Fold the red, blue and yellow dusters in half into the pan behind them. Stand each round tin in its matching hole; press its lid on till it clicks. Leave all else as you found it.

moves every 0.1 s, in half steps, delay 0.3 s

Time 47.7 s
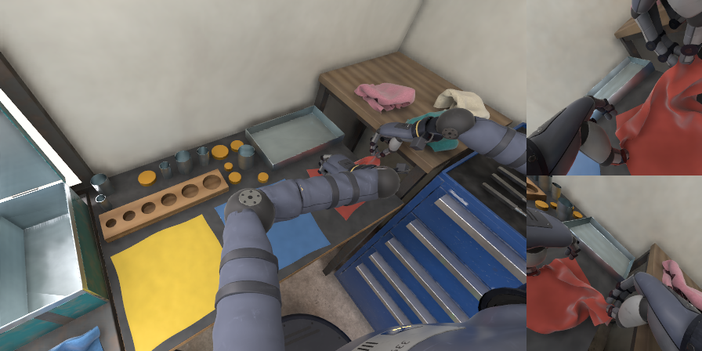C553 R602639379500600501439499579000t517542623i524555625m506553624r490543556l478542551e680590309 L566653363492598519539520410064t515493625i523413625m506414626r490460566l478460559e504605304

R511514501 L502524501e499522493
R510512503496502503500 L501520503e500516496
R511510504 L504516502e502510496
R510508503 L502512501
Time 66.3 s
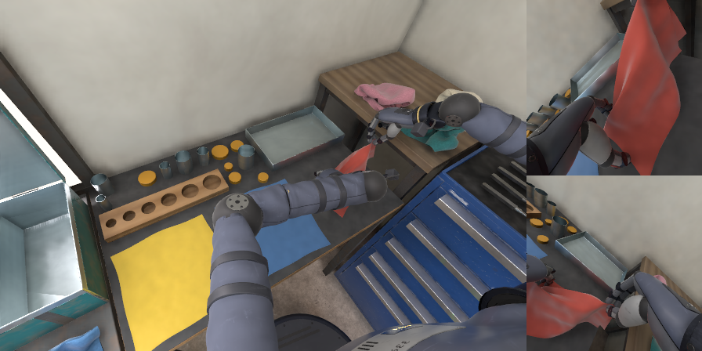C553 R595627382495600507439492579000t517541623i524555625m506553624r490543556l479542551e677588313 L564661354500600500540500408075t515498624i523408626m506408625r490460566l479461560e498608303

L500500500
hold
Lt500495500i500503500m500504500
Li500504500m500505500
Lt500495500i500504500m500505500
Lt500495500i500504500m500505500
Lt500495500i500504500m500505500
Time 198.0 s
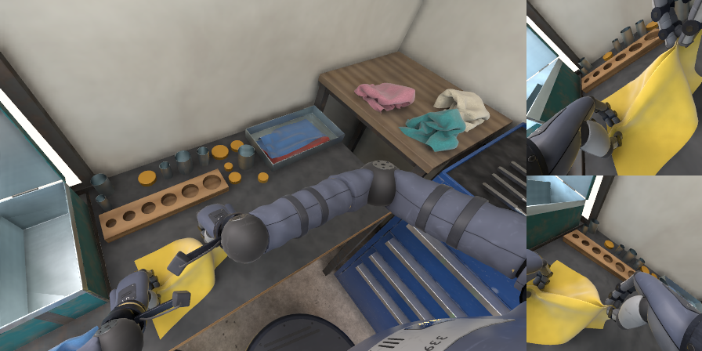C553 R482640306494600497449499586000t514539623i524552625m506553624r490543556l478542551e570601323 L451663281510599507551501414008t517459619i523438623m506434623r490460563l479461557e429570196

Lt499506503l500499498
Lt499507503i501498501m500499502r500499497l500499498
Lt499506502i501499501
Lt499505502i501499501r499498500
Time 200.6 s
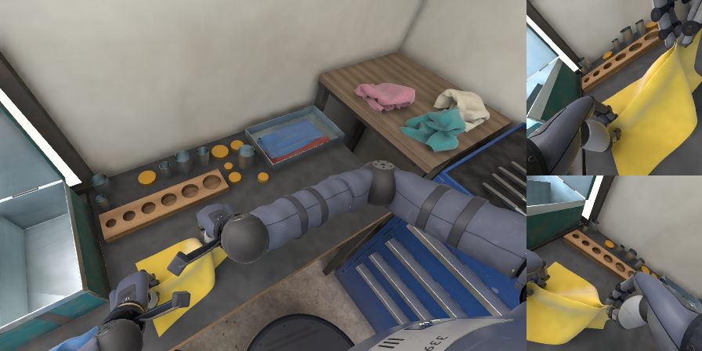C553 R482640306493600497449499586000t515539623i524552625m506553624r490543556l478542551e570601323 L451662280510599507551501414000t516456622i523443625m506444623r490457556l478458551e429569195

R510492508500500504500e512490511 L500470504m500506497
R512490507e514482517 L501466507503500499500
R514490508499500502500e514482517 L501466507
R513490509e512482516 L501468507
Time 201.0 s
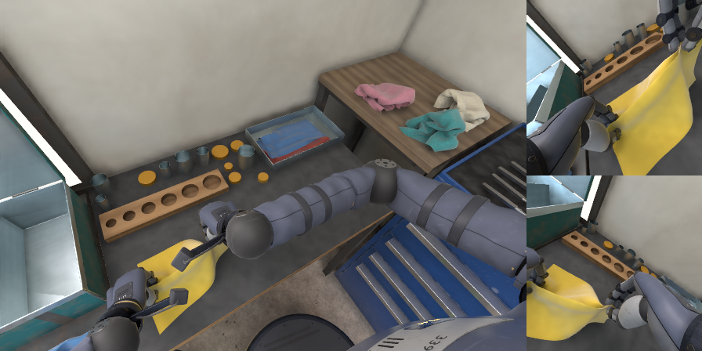C553 R483638307491600497449499586000t514539623i524552625m506553624r490543556l478542551e572601325 L451657281511599507551501414000t516456622i523443625m506444623r490457556l478458551e430567193

R511490508499500502500e511486513 L501466510t501489495
R511490508 L501468510502500501500
R513490509 L501468510
R512492511502500501500 L503468511502500501500
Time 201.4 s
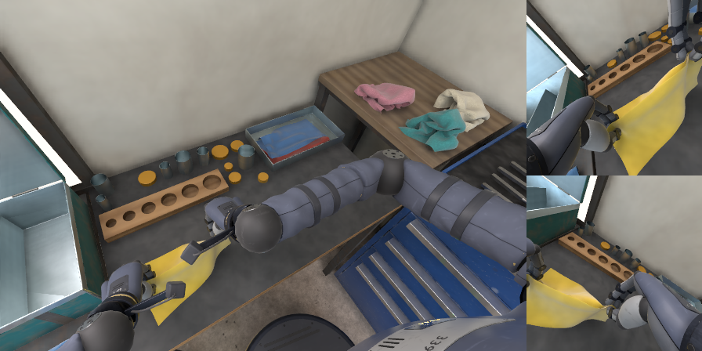C553 R486636309490599496449498586000t514539623i524552625m506553624r490543556l478542551e575597328 L451649283511599508551502414000t516456622i523443625m506444623r490457556l478458551e431565191

R512492511 L504468514
R512492511502500501500 L503468515502500501500
R512492511502500501500 L505470516502500501500
R512492511504500502500 L507470516502500501500
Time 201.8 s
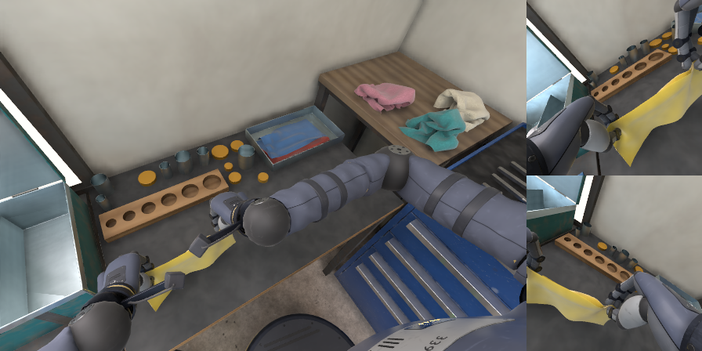C553 R489634311489599497450497586000t514539623i524552625m506553624r490543556l478542551e578596330 L451643285510599509551503414000t516456622i523443625m506444623r490457556l478458551e431564190

R512492511 L506470517504500502500
R514492512502502501500 L506472517
R512492511502502501500 L506474517502500501500
R509494509504500502500 L504478514502500501500
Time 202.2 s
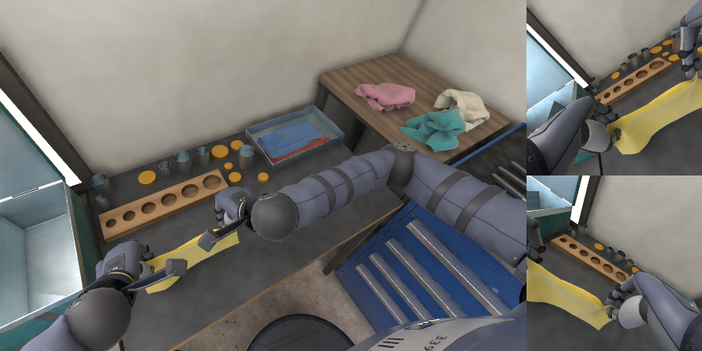C553 R491633314488599499450495586000t515539623i524552625m506553624r490543556l478542551e581596332 L452636289509599511551505414000t516456622i523443625m506444623r490457556l478458551e431565191

R505496507 L504486509502500501500
R504498505 L503490506
hold
hold
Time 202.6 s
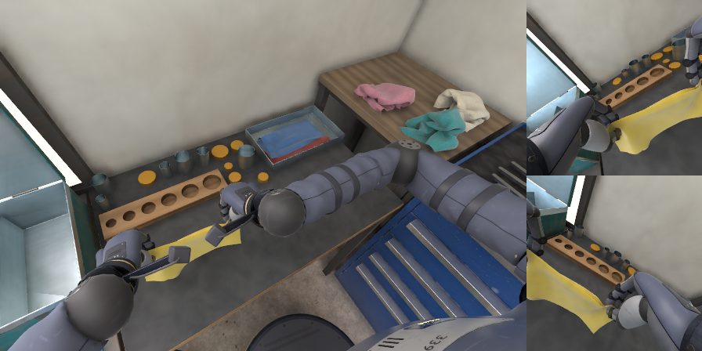C553 R493631316487599501450493586000t515539623i524552625m506553624r490543556l478542551e583595333 L453632292508599513551507414000t516456622i523443625m506444623r490457556l478458551e430566193

hold
hold
hold
hold
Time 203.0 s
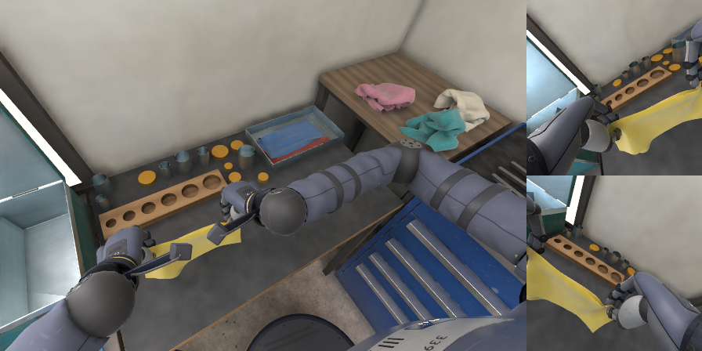C553 R493631316487599500450493586000t515539623i524552625m506553624r490543556l478542551e583595333 L454631293508599513551507414000t516456622i523443625m506444623r490457556l478458551e430566193

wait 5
R507498504 L504498505
R513498509 L513498509502498501500
R524496518 L524496518
R536494526502500501500 L536494526502500501500
R543492533e549490518 L543490535502502501500
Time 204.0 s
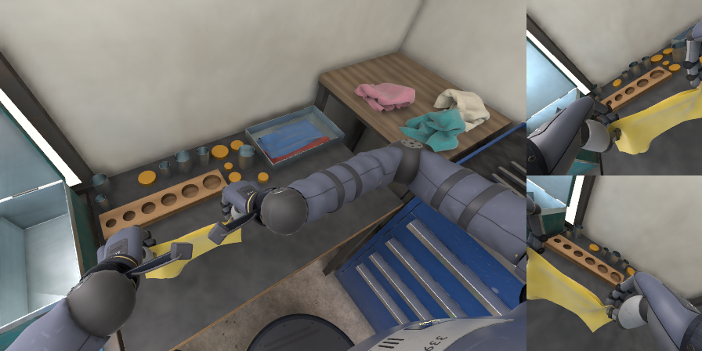C553 R494631317487599501450493586000t515539623i524552625m506553624r490543556l478542551e584595333 L455631293508599513552507415000t516456622i523443625m506444623r490457556l478458551e429567194

R546492537503500499500e553484520 L548490538
R548492538503500499500 L550490539502500501500
R550492539 L548492538504500502500e489528574
R550490539502500501500 L548492538
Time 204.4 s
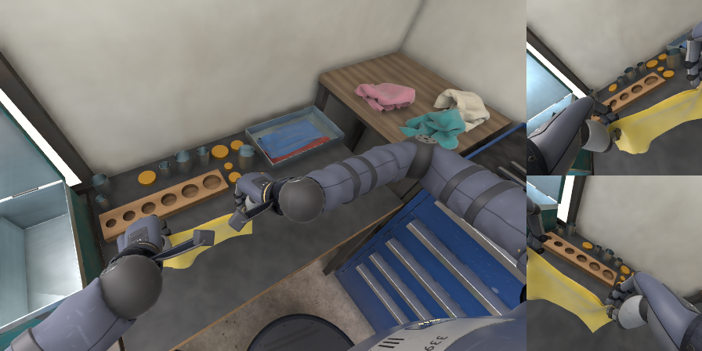C553 R503629324487599502450492586000t515539623i524552625m506553624r490543556l478542551e594593337 L463629300508599514551508414000t516456622i523443625m506444623r490457556l478458551e426573206

R548492538504500502500 L548492538502502501500
R548492538 L550492539502502501500
R547492539503502499500 L547492539504502502500
R549494540 L547492539
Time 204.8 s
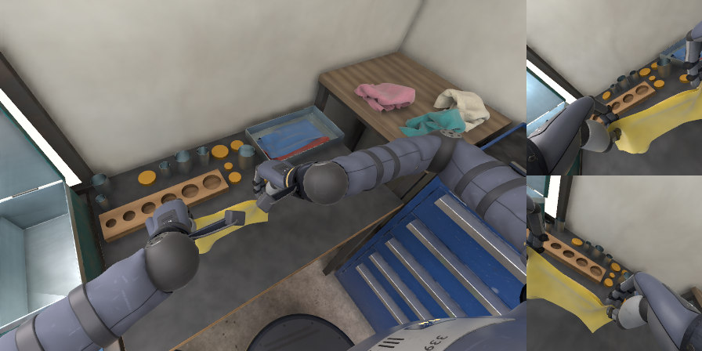C553 R514628332486599504450490586000t515539623i524552625m506553624r490543556l478542551e608592340 L474628309507599516551510414000t516456622i523443625m506444623r490457556l478458551e425579223

R548494538502500501500e562486500 L547494539504500502500
R548494538504500502500e563484498 L548494538
R549492540 L548492538504502502500
R547494539503500499500 L547492539
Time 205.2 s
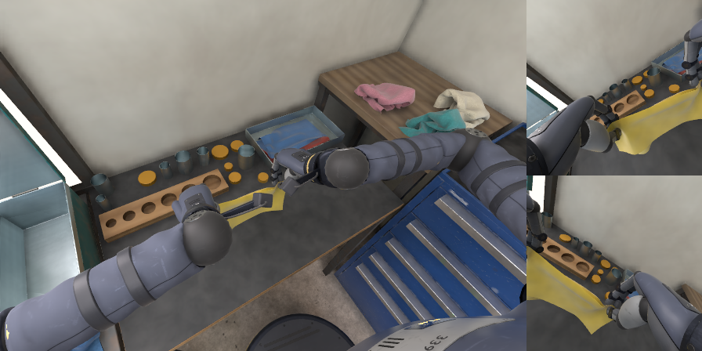C553 R525626342486599506451488586000t515539623i524552625m506553624r490543556l478542551e621590340 L485626319506598518550513414000t516456622i523443625m506444623r490457556l478458551e427585240

R547494539504500500500 L549494540504502502500
R549494540 L549494540
R550494541502500501500 L549494540502502501500e535506565
R550494541502500501500 L550492541504502502500e536500563
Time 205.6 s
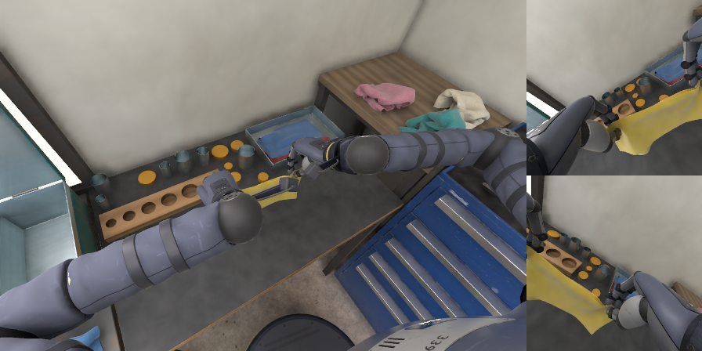C553 R534625350486599508451486586000t515539623i524552625m506553624r490543556l478542551e634588338 L494625326505598520548515414000t516456622i523443625m506444623r490457556l478458551e433589256

R550494541504500500500 L550492541504502502500e540502561
R550494541 L549494540504502502500e541506554
R550494541504500500500 L549494540504502502500e542502553
R548494542 L549494540504502500500
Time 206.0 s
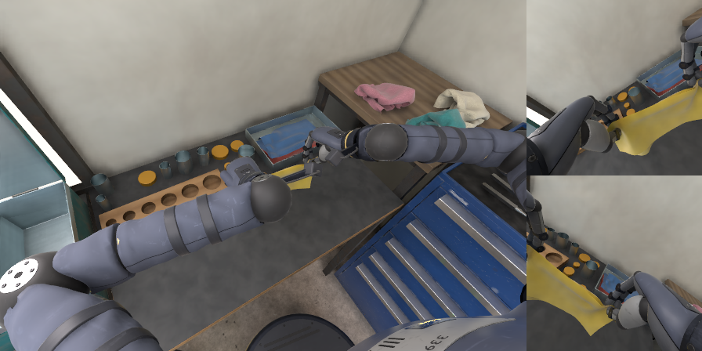C553 R545623359485598510451484586000t515539623i524552625m506553624r490543556l478542551e646586334 L505623335504598521547517413000t516456622i523443625m506444623r490457556l478458551e442590270

R546494541504500502500 L548494542504502500500
R544494540504500500500 L543496542504504502500
R541496538504502500500e530488482 L539496537504504502500
R523498524e519488490 L524498522
